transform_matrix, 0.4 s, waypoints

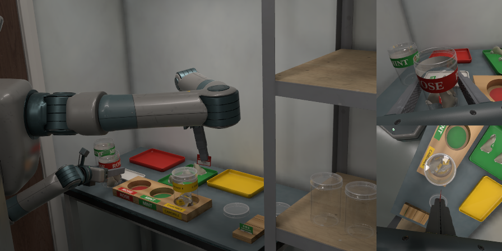R 355 -591 208, -4 -16 -99, 98 -22 0, 0. L 575 -208 71, 90 -34 -27, -35 -94 0, 79. Base. Camera -1295 -773 871, 94 13 -32, 12 -99 -6
right matrix: 0.213 0.976 -0.036 0.355 0.964 -0.216 -0.157 -0.591 -0.161 -0.001 -0.987 0.208; gripper: 0.000
left matrix: 0.255 -0.348 0.902 0.575 -0.091 -0.938 -0.336 -0.208 0.963 0.004 -0.271 0.071; gripper: 0.079
base: 0.000 0.000 0.000

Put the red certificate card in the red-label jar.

right matrix: -0.005 1.000 -0.001 0.435 0.996 0.005 -0.095 -0.444 -0.095 -0.002 -0.996 0.214
left matrix: 0.255 -0.349 0.902 0.575 -0.091 -0.937 -0.337 -0.208 0.963 0.004 -0.270 0.070; gripper: 0.065
